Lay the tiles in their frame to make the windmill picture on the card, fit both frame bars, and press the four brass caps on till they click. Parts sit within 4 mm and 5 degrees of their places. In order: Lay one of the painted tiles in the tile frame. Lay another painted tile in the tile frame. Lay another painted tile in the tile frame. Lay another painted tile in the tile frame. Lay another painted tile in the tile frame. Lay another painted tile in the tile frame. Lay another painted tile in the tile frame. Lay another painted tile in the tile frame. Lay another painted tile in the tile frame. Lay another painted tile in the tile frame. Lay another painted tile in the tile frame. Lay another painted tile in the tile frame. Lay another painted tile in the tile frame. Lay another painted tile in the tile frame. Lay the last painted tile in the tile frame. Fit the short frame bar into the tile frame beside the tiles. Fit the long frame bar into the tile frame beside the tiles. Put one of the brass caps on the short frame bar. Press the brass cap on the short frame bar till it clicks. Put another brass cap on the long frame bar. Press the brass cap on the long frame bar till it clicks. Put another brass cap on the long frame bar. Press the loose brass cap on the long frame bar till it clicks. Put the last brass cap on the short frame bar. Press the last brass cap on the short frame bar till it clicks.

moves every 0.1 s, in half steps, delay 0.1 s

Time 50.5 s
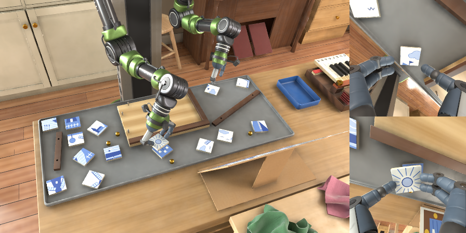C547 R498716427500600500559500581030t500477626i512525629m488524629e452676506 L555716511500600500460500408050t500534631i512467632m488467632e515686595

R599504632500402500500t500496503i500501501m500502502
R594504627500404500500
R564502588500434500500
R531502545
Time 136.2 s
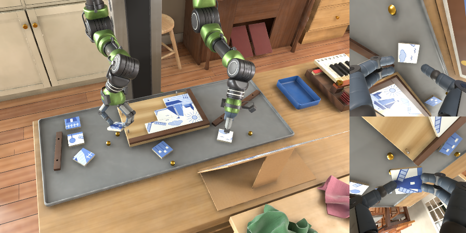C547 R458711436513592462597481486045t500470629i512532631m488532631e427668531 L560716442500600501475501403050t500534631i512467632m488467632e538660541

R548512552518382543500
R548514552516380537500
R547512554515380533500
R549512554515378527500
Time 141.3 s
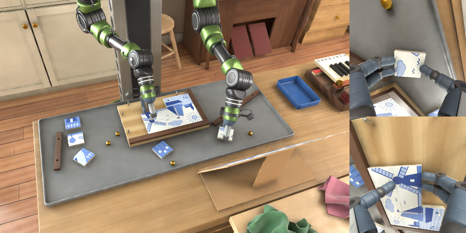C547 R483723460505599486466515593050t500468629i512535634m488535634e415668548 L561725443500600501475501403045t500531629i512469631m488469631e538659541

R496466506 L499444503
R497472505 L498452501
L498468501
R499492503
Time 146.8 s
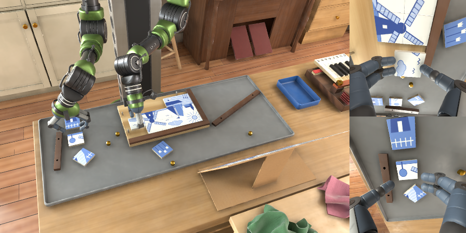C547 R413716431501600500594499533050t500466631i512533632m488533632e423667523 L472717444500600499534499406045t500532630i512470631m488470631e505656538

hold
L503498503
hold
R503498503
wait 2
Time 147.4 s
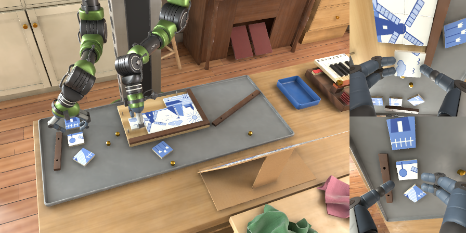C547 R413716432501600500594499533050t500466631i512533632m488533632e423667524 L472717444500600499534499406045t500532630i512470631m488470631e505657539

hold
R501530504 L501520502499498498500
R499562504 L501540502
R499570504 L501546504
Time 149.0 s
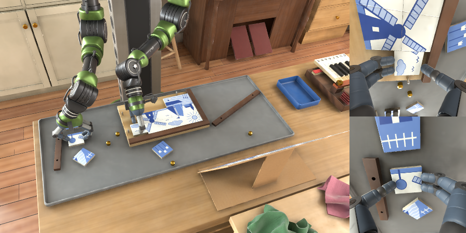C547 R413731432500600500594499533045t500470629i512532631m488532631e423667523 L474725444507598483534482408050t500534631i512467632m488467632e506659544

R503496501t500504499 L509500482
R503494501t500505498i500496499m500496499 L507500489
L505498496
R501490502 L501492504m500501500
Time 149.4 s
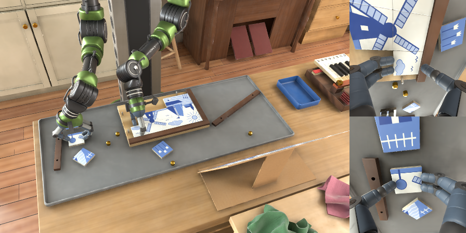C547 R413730432501600501594499533045t500470629i512532631m488532631e423667523 L475725441507598482534481408051t500535632i512466632m488466632e506659542

R501488502t500507497i500495498m500495498 L499484509
R501480502 L497472509
R501470504 L496464508
R501454504t500508497i500493498m500493498 L498464507
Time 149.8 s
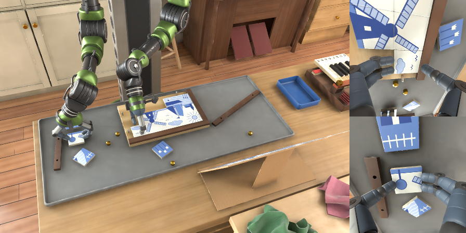C547 R413728432501600501594499533045t500470629i512532631m488532631e423667524 L474722442507598482534481408051t500535632i512467632m488467633e506659544

R501442502 L498472507
R501442502t500510497i500492498m500492498 L499482504
R501450502
R501468502t500511495i500491497m500491497 L501496502
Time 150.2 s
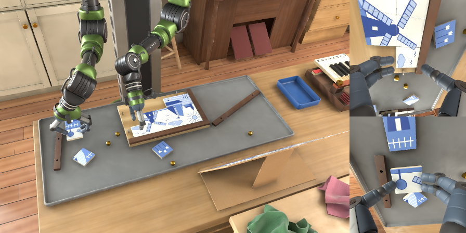C547 R413719432501600500594499533045t500470629i512532631m488532631e423667524 L474718443507598482534481408051t500535632i512467632m488467632e506659544

hold
hold
hold
L503496501500496500500
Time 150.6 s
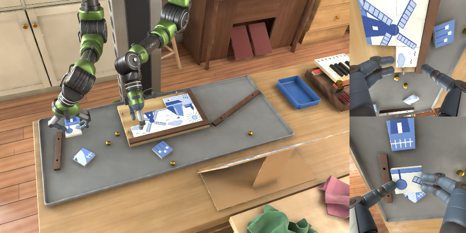C547 R413716432501600500594499533045t500470629i512532631m488532631e423667524 L474717443507598482534481408051t500535632i512467632m488467632e506659544

L505494503499488503500
L511492501498466507500
L519492500495444512500
L527492500493418517500
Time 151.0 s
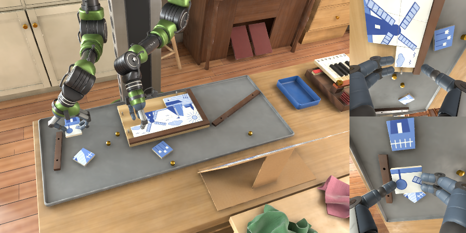C547 R413716432501600501594499533045t500470629i512532631m488532631e423667524 L476716443506598482551482416051t500535632i512467632m488467632e505658543

L532492500492402520500
L535490499489392525500
L537488498486388528500
L538486500483386531500
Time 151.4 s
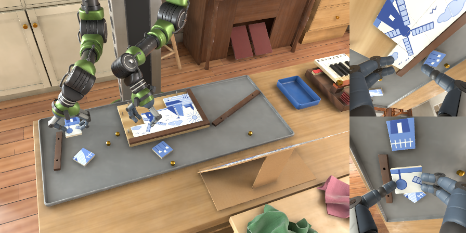C547 R413716432501600501594499533045t500470629i512532631m488532631e423667524 L481715442503598479593489464051t500535632i512467632m488467632e503655537

L538482500480388536500
L539480502479388538500
L538478500478390543500
L538480500477392547500
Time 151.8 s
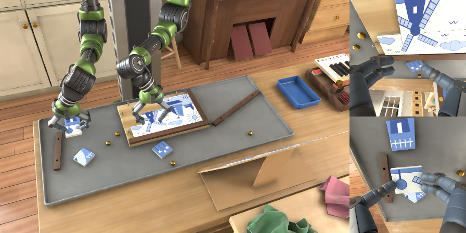C547 R413716432501600501594499533045t500470629i512532631m488532631e423667524 L488712442499594467594512533051t500535632i512467632m488467632e506654534

R503498501 L538482500478394549500
R508498504 L539482502483394552500
R520498510 L538482500490396554500
R550498524 L538486500496396554500
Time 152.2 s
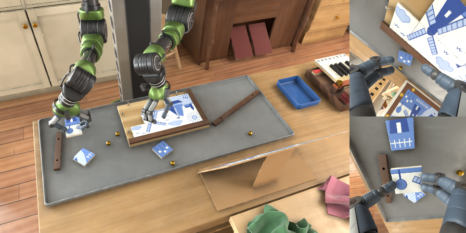C547 R415716432501600500594499533045t500470629i512532631m488532631e424667524 L494709441496589454546542578051t500535632i512467632m488467632e512657536

R584498538500502500500 L537490498504396551500
R623498555 L537494498512396549500
R647498566 L537496497518396549500
R662498572500498500500 L537500497523394545500
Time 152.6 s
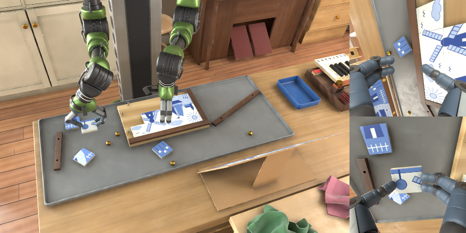C547 R434716440500600500595500532045t500470629i512532631m488532631e426668529 L501708440498590457476541588051t500535632i512467632m488467632e519656534

R662498572499496498500 L537502497526392542500
R646498566499496498500 L537504498528392535500
R623498557 L535504497531390530500
R584498540501498497500 L535506497531388526500
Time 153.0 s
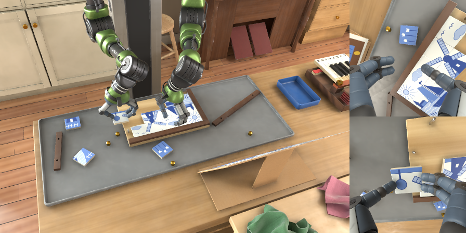C547 R460716452500600499594500534045t500470629i512532631m488532631e429668530 L507709440501596473418516555051t500535632i512467632m488467632e524655531

R550498524 L535506497530386522500
L535504497526386517500
R508498504 L535502497521384514500
L535500499516384510500
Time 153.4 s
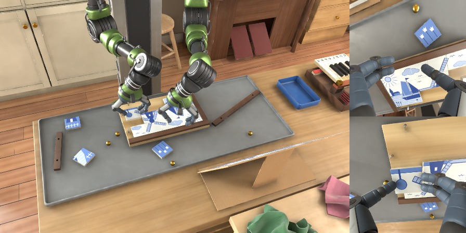C547 R466716455501600500594500534045t500470629i512532631m488532631e430667530 L513710439502600490400502498051t500535632i512467632m488467632e526655531

L534498500511388507500
L529496499508400504500
L523496499503416503500
L517496501503442501500
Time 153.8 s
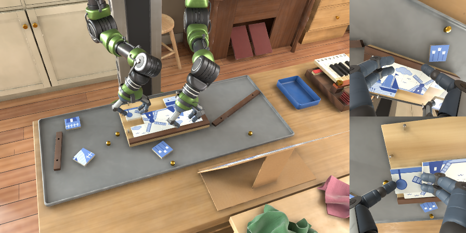C547 R467716455501600500594499534045t500470629i512532631m488532631e430667529 L519710438501600500427501432051t500535632i512467632m488467632e527658537

L509498501500466500500
hold
L501498502
hold
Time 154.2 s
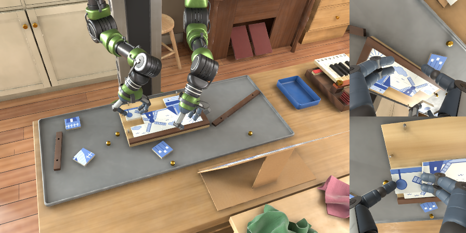C547 R467716455501600500594499534045t500470629i512532631m488532631e430667529 L520710438501600500438501422051t500535632i512467632m488467632e527659538

L501498502500500500500
hold
R499504503
R498524501501498502500
R496544501
R496548501501500502500
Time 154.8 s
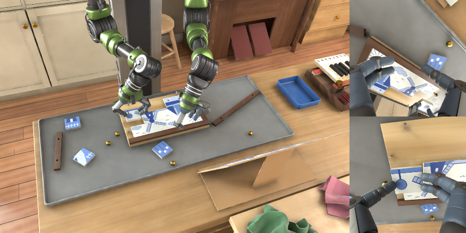C547 R466720454500600500594500535045t500470629i512532631m488532631e430667529 L520710438501600500438501422051t500535632i512467632m488467632e527659538

R498540501
R501526497
R503516495
hold
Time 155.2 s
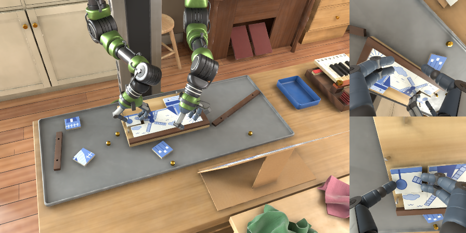C547 R466726454500600501594500535045t500470629i512532631m488532631e431667529 L520710438501600500438501422051t500535632i512467632m488467632e527659538

Rt500509497i500493498m500493498
R498498501499500498500t500503499i500498499m500498499
R496496501502500493500t500499500i500501501m500501501
R491494499506500481500t500498500i500502503m500502503
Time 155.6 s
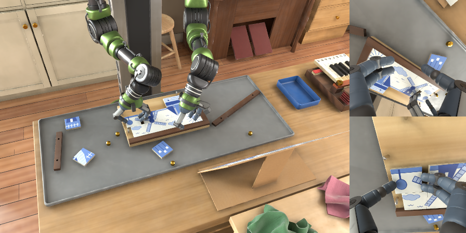C547 R466726454501600501594498535045t500470629i512532631m488532631e431667529 L520710438501600500438501422051t500535632i512467632m488467632e527659538

R489492499510500472500
R491496499507500477500i500499500m500500501
R498500501504500486500t500497502i500499499m500499499
R510502505
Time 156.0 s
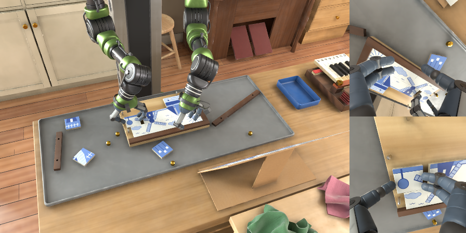C547 R465726453515599505593484534048t500468629i512533633m488533633e428668530 L520710438501600500438501422051t500535632i512467632m488467632e527659538

R520500508
R524498509
R521498508
R514500506
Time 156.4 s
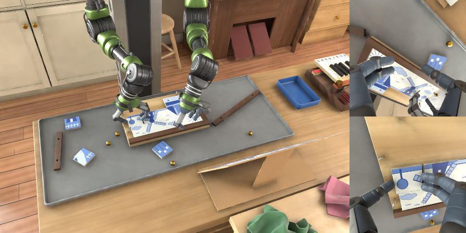C547 R468726454515599505593484534050t500466631i512533632m488533632e429667530 L520710438501600500438501422051t500535632i512467632m488467632e527659538

R506498504
R498490501
R494482500
R492472501
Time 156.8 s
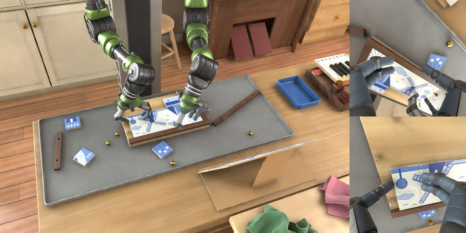C547 R469724454515599505592484534051t500465631i512533632m488533632e429667530 L520710438501600500438501422051t500535632i512467632m488467632e527659538

R492466502
R494466502
R496472501
R498482501
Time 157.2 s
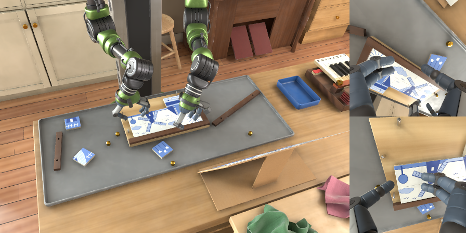C547 R468719454516599505592484534050t500466631i512533632m488533632e429667530 L520710438501600500438501422051t500535632i512467632m488467632e527659538

hold
hold
hold
R495496497500502500500 L494500500
R488494489501508502500 L486502494500502500500
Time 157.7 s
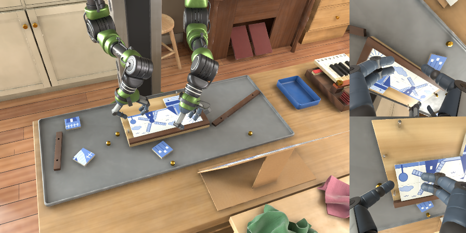C547 R468718454515599506593484534050t500466631i512533632m488533632e429667530 L520710438501600500438501422051t500535632i512467632m488467632e527659538

R469490470499520504500 L472504484500506500500
R447488448500534506500 L460504475500508500500
R425488425498548507500 L463504476
R410492409497558509500 L474504483500504500500
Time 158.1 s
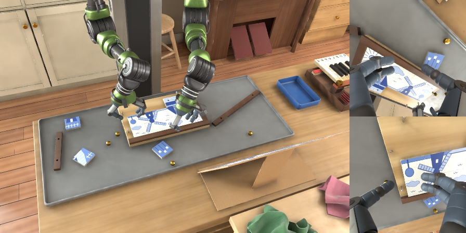C547 R463717449514599504596485524050t500466631i512533632m488533632e430667526 L516710436501600500436501424051t500535632i512467632m488467632e526657535

R400494400497562509500 L487502492
R397494397495562510500
R397494397495560510500 L499498503
R400494400493558511500
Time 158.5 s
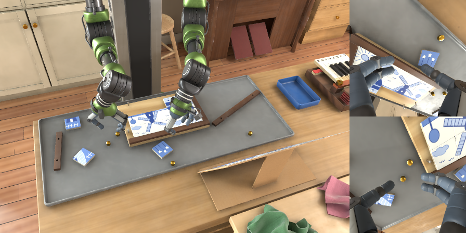C547 R444716429509600497598491483050t500466631i512533632m488533632e431662509 L513711433501600501434501425051t500535632i512467632m488467632e525656533

R410496411497550509500
R425498425501540508500
R450500449506526506500
R472502471510516505500
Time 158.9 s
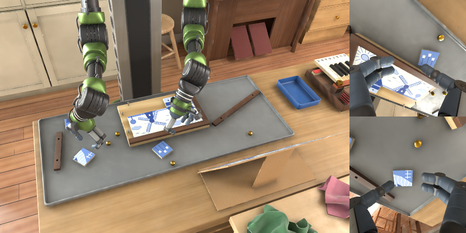C547 R428716413502600495589496455050t500466631i512533632m488533632e429655492 L513711433501600501434501425051t500535632i512467632m488467632e525656533

R488502489
hold
hold
hold
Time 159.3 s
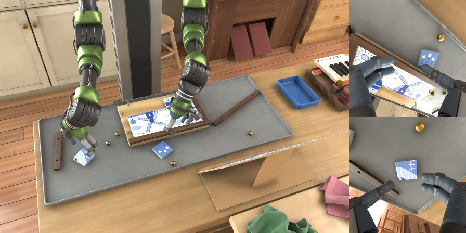C547 R425716411501600499587499451050t500466631i512533632m488533632e429652488 L513711433501600501434501425051t500535632i512467632m488467632e525656533

R501530504
R502560506
R502570506
R501556504
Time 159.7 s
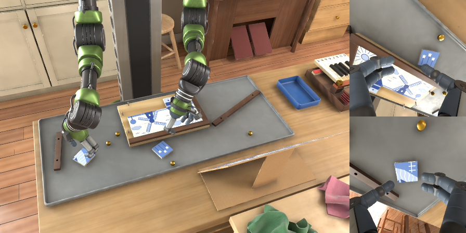C547 R425723411501600500587499451050t500466631i512533632m488533632e429652487 L513711433501600501434501425051t500535632i512467632m488467632e525656533

R501538504
R501524504
R501512502
R501506502t500504498i500496498m500496498
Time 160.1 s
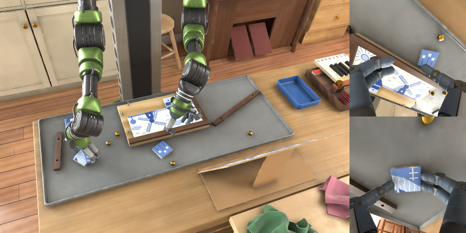C547 R425730411501600500587499451050t500466631i512533632m488533632e429650486 L513711433501600501434501425051t500535632i512467632m488467632e525656533

Rt500505498i500495498m500495498
Rt500505499i500500499m500500499
Rt500505500
Rt500502499i500498499m500498499
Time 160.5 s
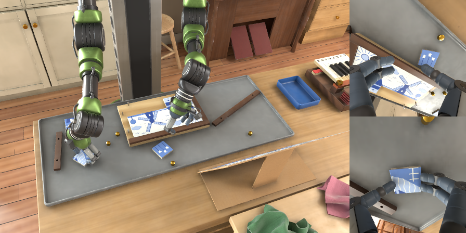C547 R425731411500600499587499451045t500470629i512532631m488532631e430650485 L513711433501600501434501425051t500535632i512467632m488467632e525656533

Rt500505498i500494498m500494498
Rt500509496i500490497m500490497
Rt500511496
hold
Rt500511496
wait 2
R501498504
R501496504
hold
R501494502
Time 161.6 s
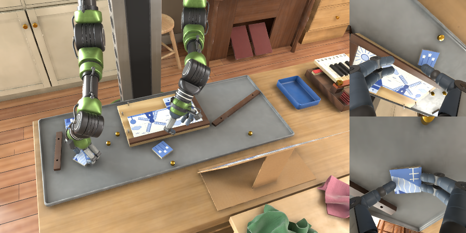C547 R426731411501600499587499451045t500469629i512531631m488531631e430650486 L513711433501600501434501425051t500535632i512467632m488467632e525656533

R501492502
R499490503
R499488503
R501486502
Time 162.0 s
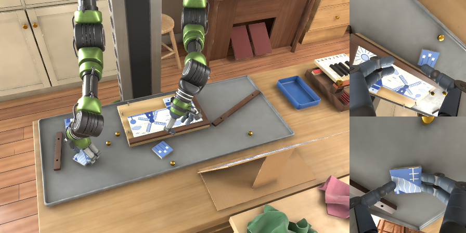C547 R425729411501600499587499451045t500469629i512531631m488531631e429651486 L513711433501600501434501425051t500535632i512467632m488467632e525656533

R501482502
R501472504
R501460504500498500500
R508452510500494500500
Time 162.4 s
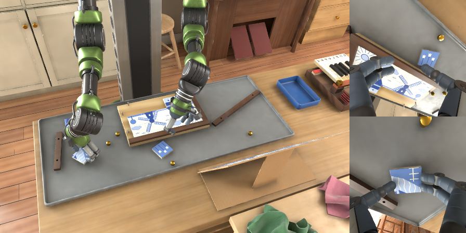C547 R425726411501600499587499451045t500469629i512531631m488531631e429651487 L513711433501600501434501425051t500535632i512467632m488467632e525656533

R518450522500484500500
R539456544500464500500
R562464568501442502500
R583478593501418502500
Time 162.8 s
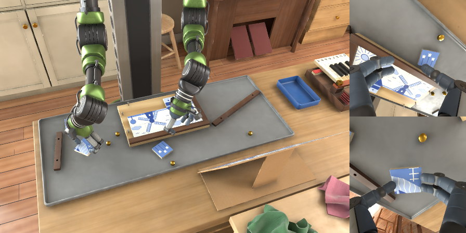C547 R431717417501600499595499469045t500469629i512531631m488531631e431658498 L513711433501600501434501425051t500535632i512467632m488467632e525656533

R596488610501402502500
R605496617500392500500
R606498621500388500500
R606500619500386500500
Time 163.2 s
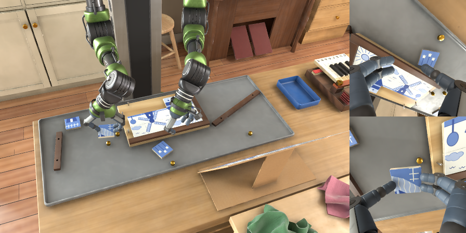C547 R447716434500600500597500524045t500469629i512531631m488531631e432665516 L513711433501600501434501425051t500535632i512467632m488467632e525656533

R606500619500384500500
R606500619500380500500
R606502619502378499500
R606504619501376497500
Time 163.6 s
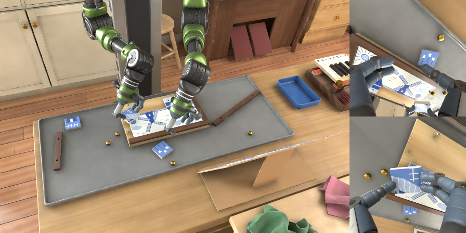C547 R469716458499600500548501587045t500469629i512531631m488531631e423668540 L513711433501600501434501425051t500535632i512467632m488467632e525656533

R605504615501378497500
R595502604501390497500
R578498586501408497500
R555496560501436497500
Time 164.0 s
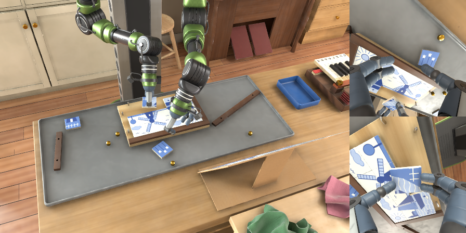C547 R485716477498600499481500598045t500469629i512531631m488531631e414668546 L513711433501600501434501425051t500535632i512467632m488467632e525656533

R533496536501462497500
R516498516
hold
R501500502501500497500
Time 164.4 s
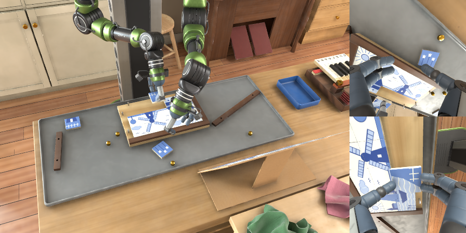C547 R490716481499600499465500594045t500469629i512531631m488531631e413668547 L513711433501600501434501425051t500535632i512467632m488467632e525656533

hold
hold
R501522502
R501544502
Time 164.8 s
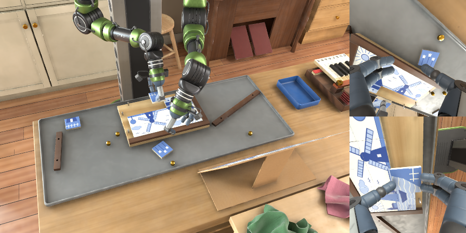C547 R490717481500600500465500594045t500469629i512531631m488531631e413668547 L513711433501600501434501425051t500535632i512467632m488467632e525656533

R499550503
R501542502
R503528503499500498500
R506518504
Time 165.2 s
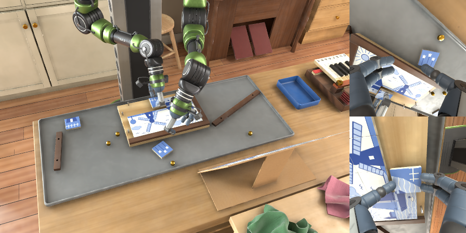C547 R490725481500600500466500594045t500469629i512531631m488531631e413668547 L513711433501600501434501425051t500535632i512467632m488467632e525656533

R506508504
Rt500508497i500493498m500493498
R501498502497500499500t500503499i500498499m500498499
R501496502493500498500t500499500i500501500m500501500
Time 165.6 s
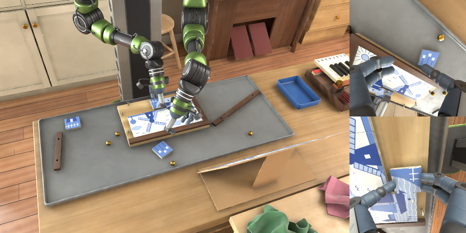C547 R491726481501600500465500594045t500469629i512531631m488531631e413668547 L513711433501600501434501425051t500535632i512467632m488467632e525656533

R499494504484500495500t500498501i500502502m500502502
R499492504474500492500i500502502m500502502
R502494499478500490500t500498502
R506498492t500498501
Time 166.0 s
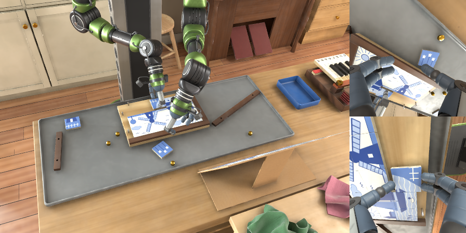C547 R491725481505599488466513593049t500467630i512533632m488533632e408667549 L513711433501600501434501425051t500535632i512467632m488467632e525656533

R508500485t500499501
R508500485
R507500489
R503498497
